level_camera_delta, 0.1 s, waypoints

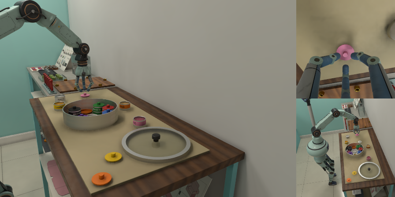R -398 388 1413, 1 100 0, -98 0 22, 32, tips 0 -24 146, 21 12 147, -21 12 147. Base. Camera 444, 0 30 95, 100 -1 0

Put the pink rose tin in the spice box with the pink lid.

R501508498500500499493t500505500i495497500m504497500 B500500500
